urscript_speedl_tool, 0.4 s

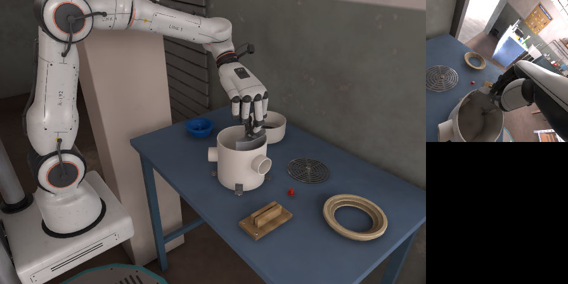R 100 464 820, 3 99 -11, 51 -11 -85, 0, tips 22 56 176, 34 74 178, 9 76 178, -15 61 79, -31 59 72. Base. Camera 664, -1 53 85, 100 2 0

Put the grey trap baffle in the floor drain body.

speedl(in_tool([0.004, -0.011, 0.097, 0.00, 0.00, 0.00]), a=5)
rq_move(255)
set_thumb([0.000, 0.000, 0.000])
set_index([0.000, 0.000, 0.000])
set_middle([0.000, 0.000, 0.000])
set_ring([0.000, 0.000, 0.000])
set_little([0.000, 0.000, 0.000])
set_base([0.000, 0.000, 0.000])
